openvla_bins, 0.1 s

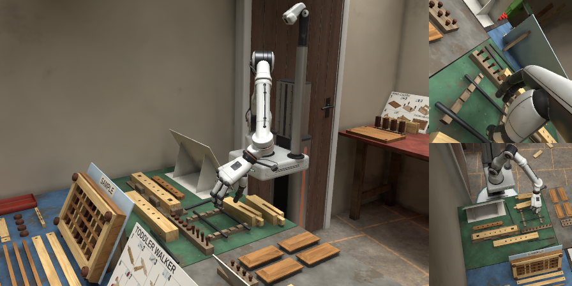R 56 246 1684, -19 86 47, -82 13 -56, 67, tips 21 23 177, 34 110 178, 9 111 178, -14 57 94, -30 56 85. Base. Camera 1595, 0 -96 -29

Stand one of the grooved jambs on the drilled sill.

143 126 138 128 127 125 125 128 128 128 128 128 128 128 128 128 128 128 128 128 128 128 128 128 128
